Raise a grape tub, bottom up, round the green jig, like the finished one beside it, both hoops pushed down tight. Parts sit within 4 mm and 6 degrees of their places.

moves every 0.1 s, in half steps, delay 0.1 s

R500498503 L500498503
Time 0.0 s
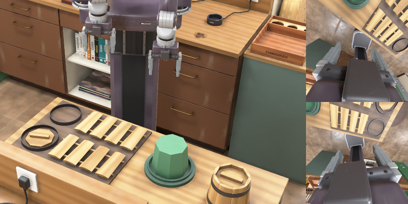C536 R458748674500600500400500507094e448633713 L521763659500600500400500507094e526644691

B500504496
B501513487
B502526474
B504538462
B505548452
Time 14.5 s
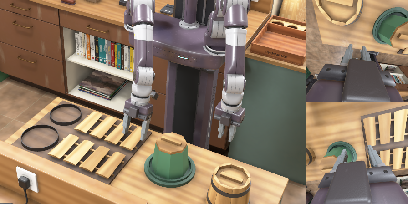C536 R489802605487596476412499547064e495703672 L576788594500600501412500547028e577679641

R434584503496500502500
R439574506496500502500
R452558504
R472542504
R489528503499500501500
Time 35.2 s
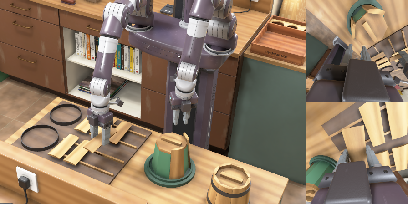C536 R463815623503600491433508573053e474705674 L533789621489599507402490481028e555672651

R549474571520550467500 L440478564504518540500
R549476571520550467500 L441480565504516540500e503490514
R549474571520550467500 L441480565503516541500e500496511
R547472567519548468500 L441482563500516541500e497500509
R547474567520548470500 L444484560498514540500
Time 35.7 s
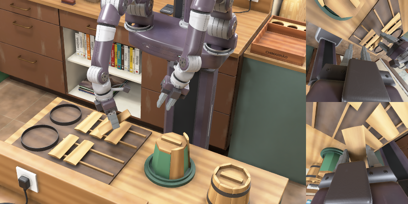C536 R476808641530595502476506597053e472696680 L517784638457589514410457496028e555669656

R546474562520548470500 L448488555498514537500
R540476554516542474500 L456490549498512531500
R534480543512532478500 L466492539498508526500
R525486532509524484500 L477496528499506518500
R516490521508516488500 L485498519499504513500
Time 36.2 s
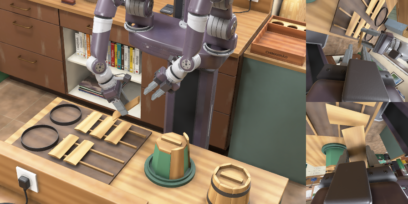C536 R486802655551586499513493599053e469691685 L506782651436575518425435506028e553672657

R509494511 L493498510
L499498504500500503500
hold
hold
hold
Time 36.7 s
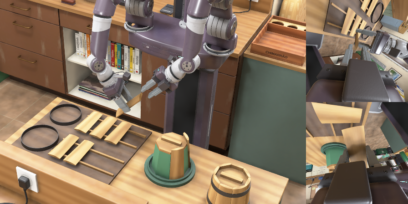C536 R488802657554584499517490598053e468690685 L504781652433572518428431506028e553673657

L493508504
L482518508501500499500
L478522509
L478522509
L482518508
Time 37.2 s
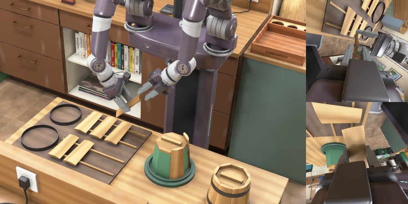C536 R488802657554584499517490598053e468690685 L500786653434573519427432506028e548677656

L489514506
L494506503
L500500503500500500472
hold
hold
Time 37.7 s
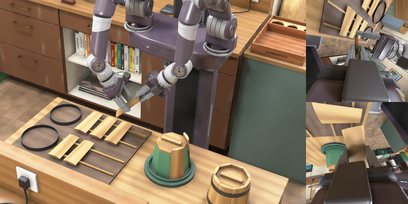C536 R488802657554584499517490598053e468690685 L498788654434573519427432506009e546679656

hold
R501498501500502500511
hold
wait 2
R499498501
R492488503499498501500 L500500503500502494500
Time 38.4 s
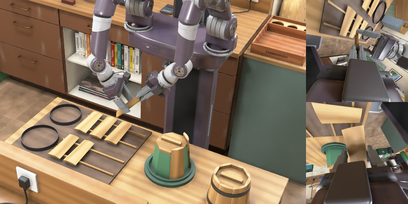C536 R487802657554584499518490598064e468690685 L498788654434573519427432506009e546679656

R484478502499494501500 L501500496498500484500
R480486501495480506500 L505502472498492476500
R480504498490464510500 L511504442498484470500
R486522495489454514500 L514506409498474470500
R490532493489450517500 L518506388496466472500
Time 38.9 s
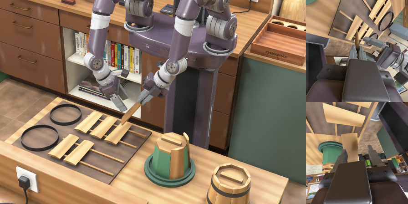C536 R483800656549587504499496600064e468689686 L499789645448584514415447501009e545676657

R490534493486448517500 L521506379496462475500
R490534493486448517500 L522504378496460475500
R490534493486448517500 L523504382498460473500
R489534495486448517500 L526504382498456473500
R488534492486448517500 L529504385499452475500
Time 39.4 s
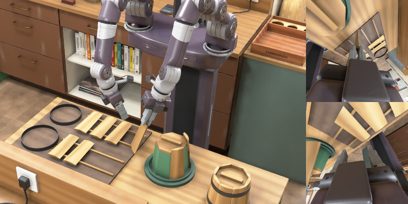C536 R480810654530594513452503588064e473695680 L504791613468595498410469470009e545678649

R488534492488450516500 L532506393502446474500
R490532490488452516500 L540506417504440476500
R488530492488454516500 L545504441504436482500
R490530493489462514500 L546504469505440489500
R494530495492470512500 L544506492505448491500
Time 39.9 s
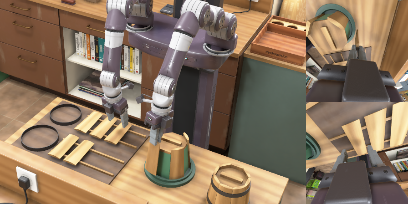C536 R476819651511599512418502557064e478700677 L514793590491599491433487427009e544688641

R497526497495482506500 L536506506503464494500
R497520500497492503500 L526506513500478497500
R499512504 L513502512500488500500
hold
L502498504
